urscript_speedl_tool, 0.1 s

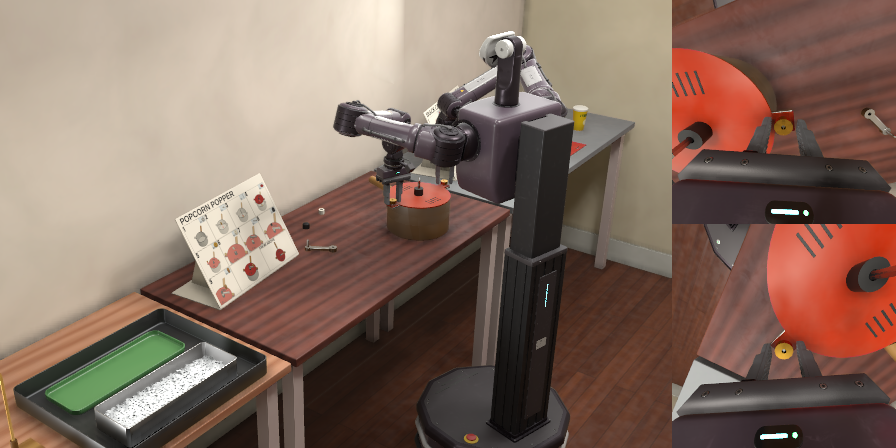R 386 1219 2917, 0 100 -1, -100 0 0, 36. L 191 1219 2750, 0 100 0, -87 -1 -49, 36. Base. Camera 2146, 0 43 90, 100 0 0

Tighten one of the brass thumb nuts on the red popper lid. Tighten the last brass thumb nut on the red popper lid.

speedl(in_tool([0.001, -0.003, 0.004, 0.00, 0.00, 0.00]), a=5) # right
rq_move(255) # right
speedl(in_tool([0.000, 0.000, 0.000, 0.00, 0.00, -0.03]), a=5) # left
rq_move(255) # left
set_base([0.000, 0.000, 0.00])
